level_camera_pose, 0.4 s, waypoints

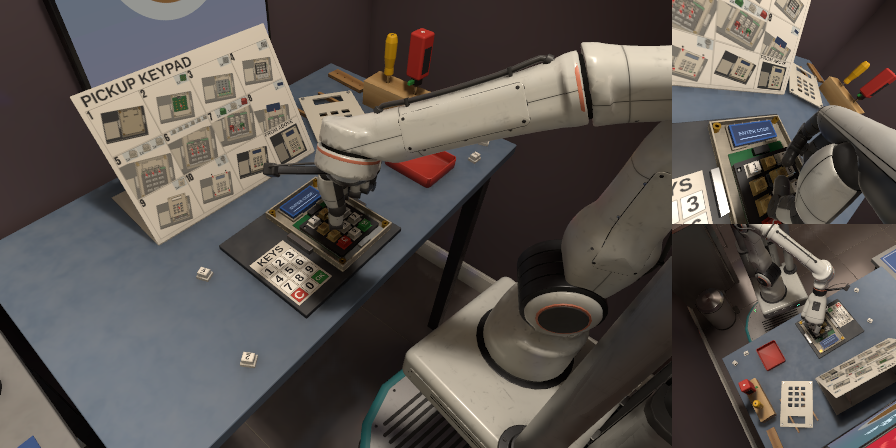R 5 630 625, 0 100 -1, 3 1 100, 5, tips 24 48 155, 25 86 157, 9 62 90, -14 59 80, -31 59 72. Base. Camera 1542, 1 73 69, 100 -1 0
R501658406500600499503501600005t500500500i500500500m500500500r500500500l500500500 B500500500

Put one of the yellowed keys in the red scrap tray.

R503654408500600499503501600000t501504498i501496498m500501499r500502500l501500500
